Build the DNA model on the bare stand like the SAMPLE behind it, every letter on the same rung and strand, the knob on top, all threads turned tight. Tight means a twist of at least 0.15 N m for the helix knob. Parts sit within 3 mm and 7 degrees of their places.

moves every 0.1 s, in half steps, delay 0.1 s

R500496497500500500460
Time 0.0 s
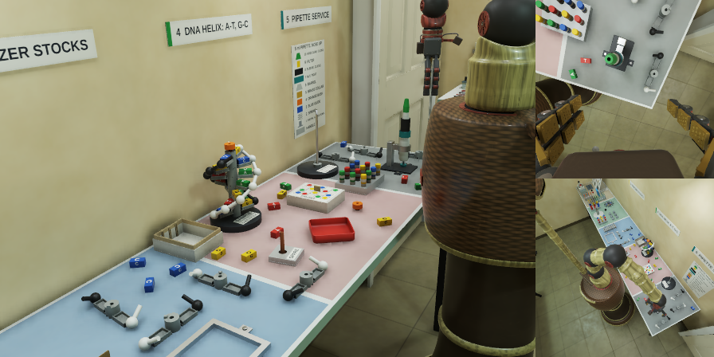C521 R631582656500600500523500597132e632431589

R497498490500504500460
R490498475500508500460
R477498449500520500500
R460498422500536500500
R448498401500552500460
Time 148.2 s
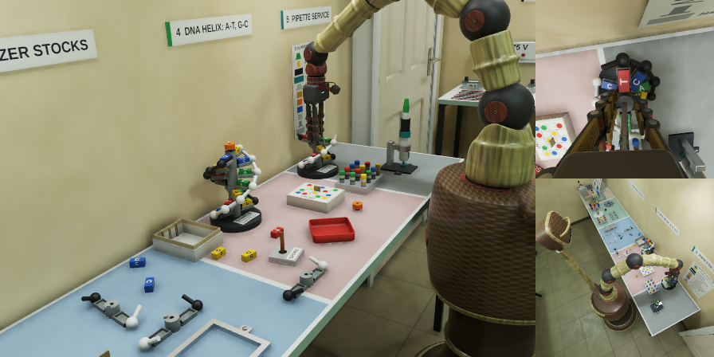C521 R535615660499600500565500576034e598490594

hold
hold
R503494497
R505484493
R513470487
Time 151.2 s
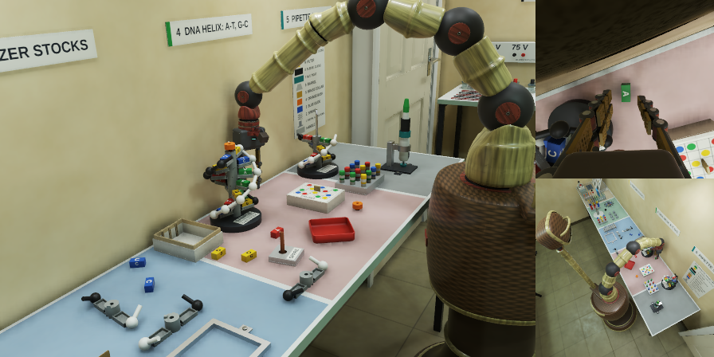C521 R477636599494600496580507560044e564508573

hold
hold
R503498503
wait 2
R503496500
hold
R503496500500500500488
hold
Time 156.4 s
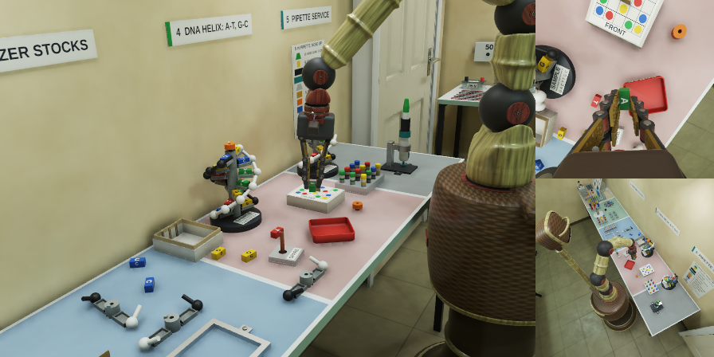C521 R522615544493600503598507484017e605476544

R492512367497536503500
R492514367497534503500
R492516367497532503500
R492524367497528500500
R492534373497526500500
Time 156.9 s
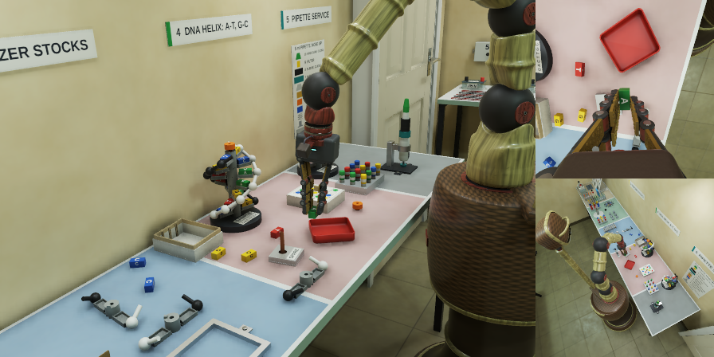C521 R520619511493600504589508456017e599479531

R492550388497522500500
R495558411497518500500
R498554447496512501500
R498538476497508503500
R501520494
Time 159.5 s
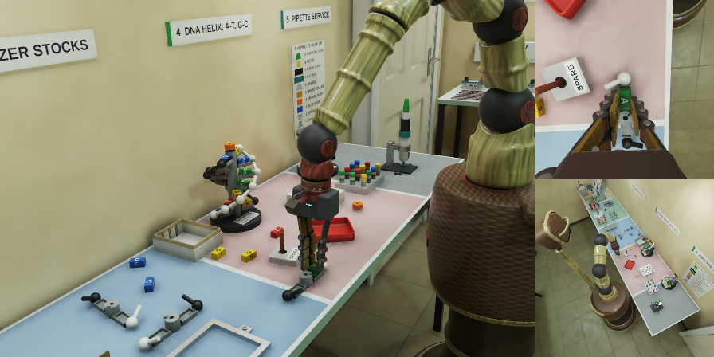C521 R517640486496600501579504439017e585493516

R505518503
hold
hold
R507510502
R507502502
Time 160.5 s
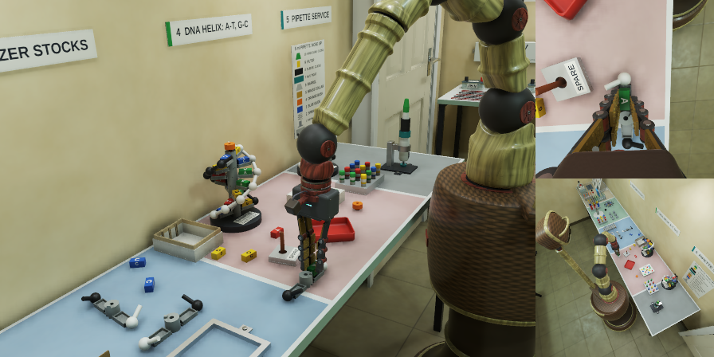C521 R517640486496600502579505439017e584494516

R507518502
R500506500
hold
hold
R501496502
hold
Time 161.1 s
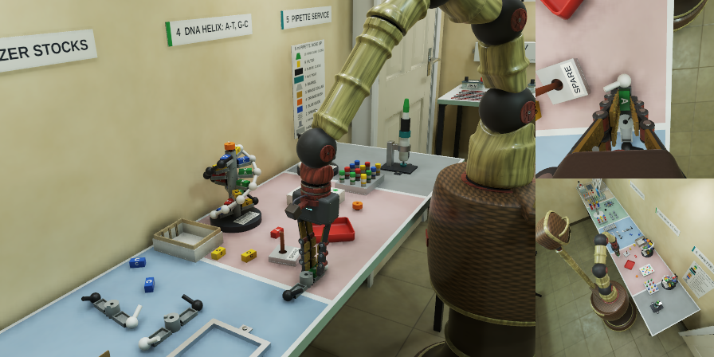C521 R517642486497600502579504439017e583495515

hold
hold
R504496502500500500510
hold
hold
hold
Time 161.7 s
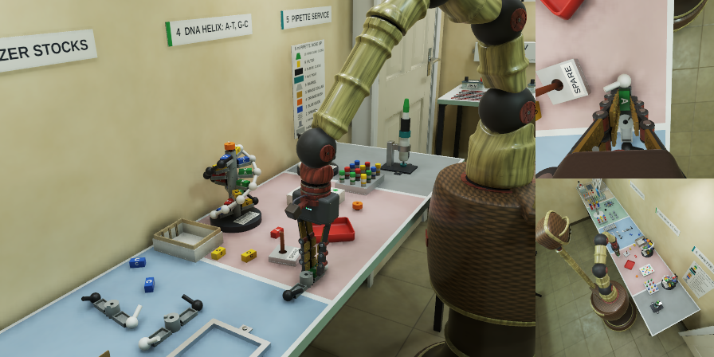C521 R517642486497600503579504439017e583495515

hold
hold
hold
R502486499
R499472498
R491448515
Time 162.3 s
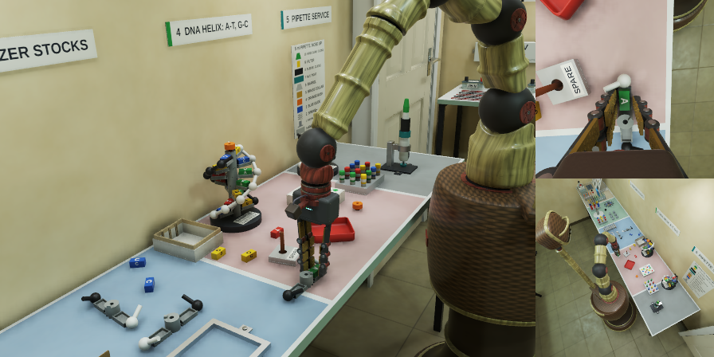C521 R517641486497600503579504439027e584494516

R484426544
R472416577499500498500
R467420602499498498500
R459440618499498498500
R457460625499498498500
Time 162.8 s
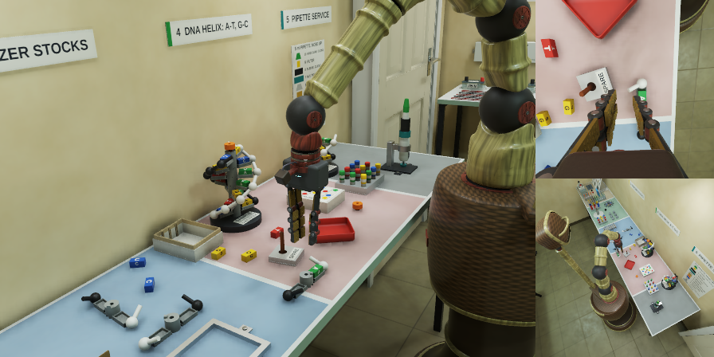C521 R512626498497600502580503439027e588487525

R454490628500498497500
R454518628500498497500
R459546618500498497500
R462560603
R477560573
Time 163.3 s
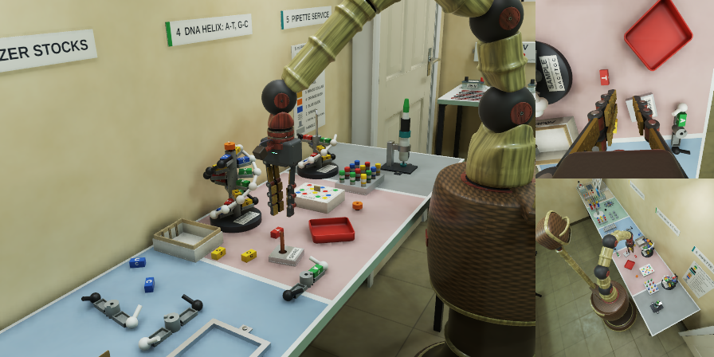C521 R500627531500600499581500441027e579490540

R489550540
R499528514
hold
R501498502
R503498500500500500500
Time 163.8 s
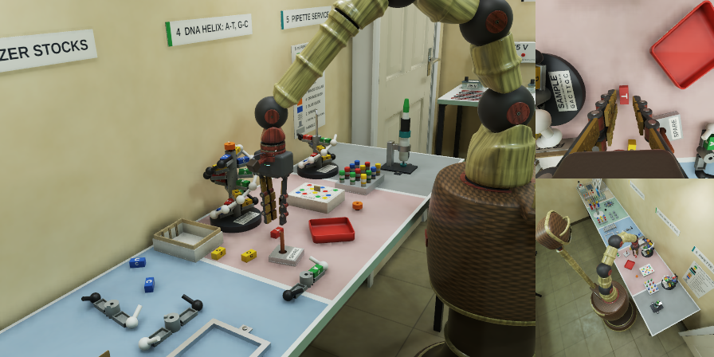C521 R497636539500600500581500441027e575494542

hold
R501502502
R503512503
R503522503
R501528502
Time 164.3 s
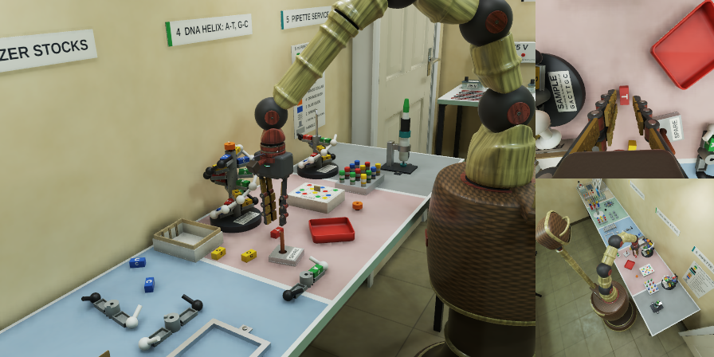C521 R497638539500600500581500441027e573496542

R501526502
R503520500
R504512502
R501504502
hold
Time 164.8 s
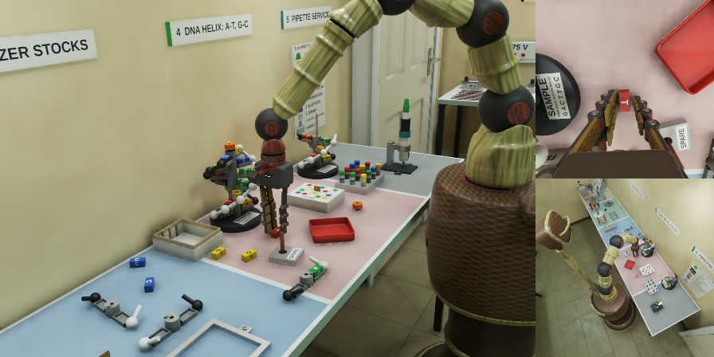C521 R497643539500600500581500441027e571499542

hold
hold
R503496500
R503496500500500500484
hold
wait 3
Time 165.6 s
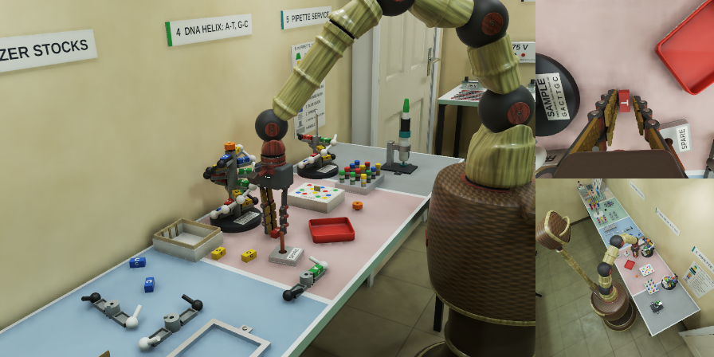C521 R497644539500600500581500441025e571499542

hold
hold
hold
R501492502
R501480502
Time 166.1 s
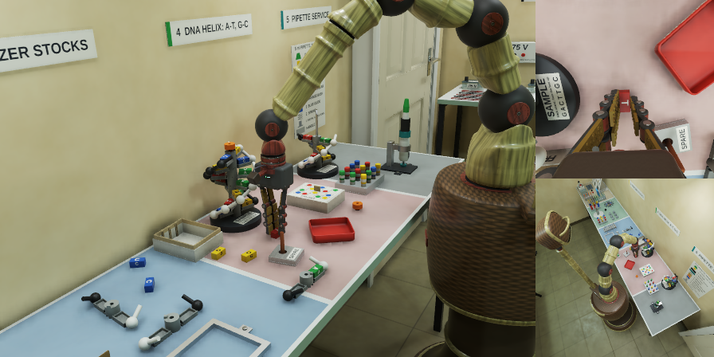C521 R497644539500600500581500441017e571499542

R503462500
R505432496
R508412481
R510406448
R513420415499502498500
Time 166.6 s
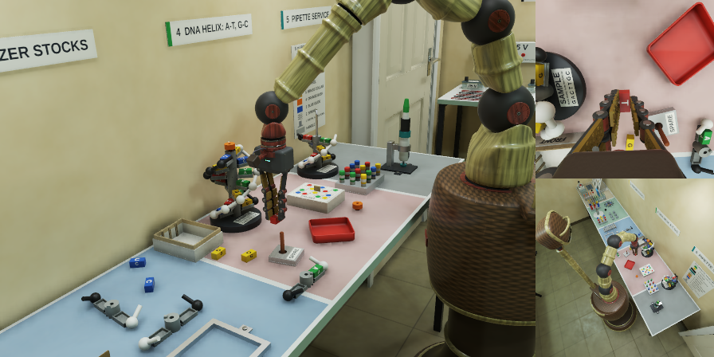C521 R498628535499600500581501441017e579490540

R517436394
R517448385499502498500
R521464383
R521478380
R520498378497502500500
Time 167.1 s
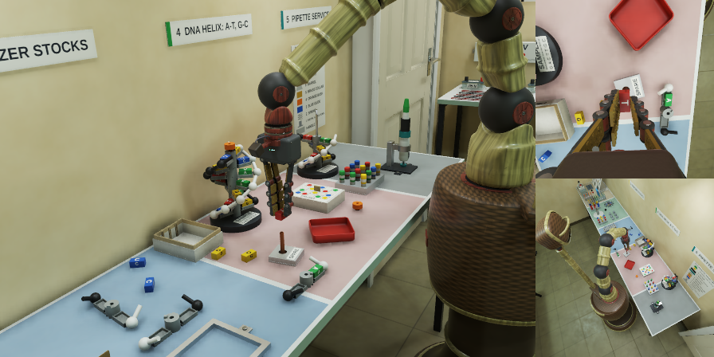C521 R502617506500600501580500440017e585486529

R518516380
R518536382498502501500
R518548390498502501500
R517556404
R513556425497502500500
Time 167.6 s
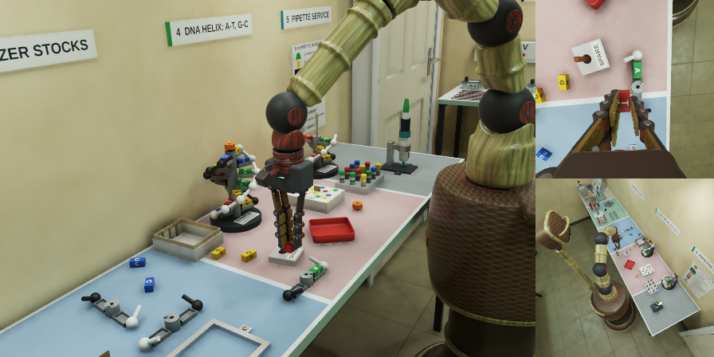C521 R505624480500600501579501439017e583491517

R507548455
R503532482
R503514497
hold
hold
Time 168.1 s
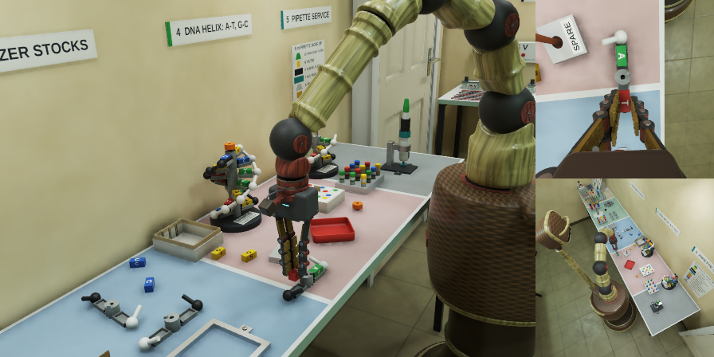C521 R506634471500600500579500438017e579497510

hold
R500512503
R500526503501498502500
R501534504
R501530502
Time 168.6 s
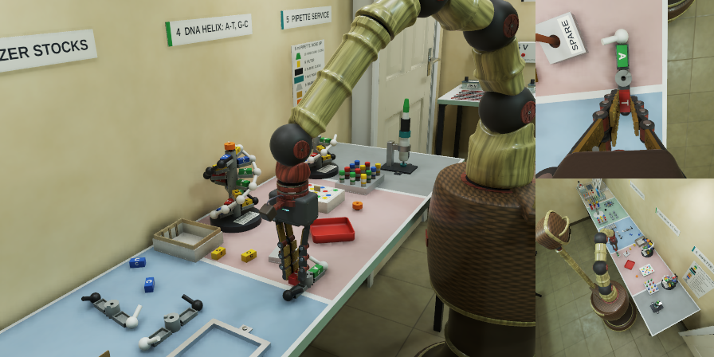C521 R506638472500600500579500439017e577500509

R504522502
R504514502
R501506502
R501504502
R501502502
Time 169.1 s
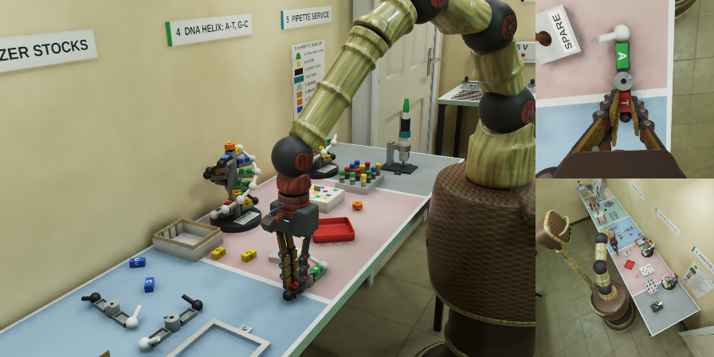C521 R506642472500600500579501439017e576502508

hold
hold
R504500502500500500526
hold
hold
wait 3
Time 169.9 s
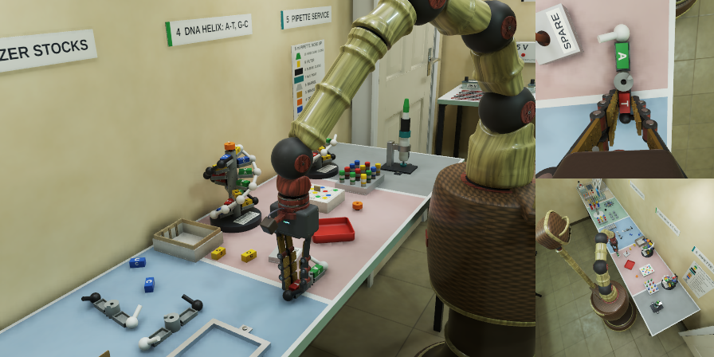C521 R506643472500600500579500439027e575502508

hold
hold
R505482506
R513458516
R523444528
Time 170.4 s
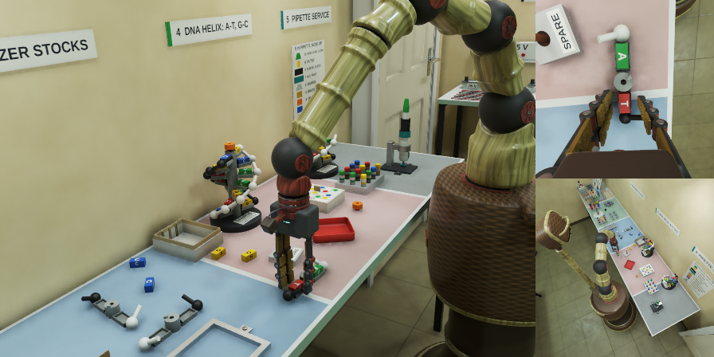C521 R507642472500600500579500439043e577500510

R534446539
R533466538
R519482520
hold
hold
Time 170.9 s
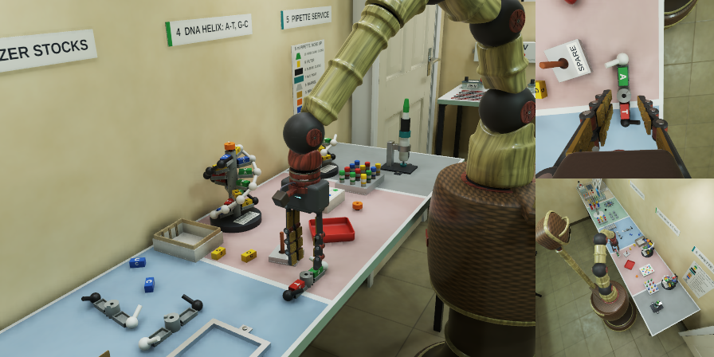C521 R513633479499600500579501439043e583493514

hold
R503496503
hold
R504496505
hold
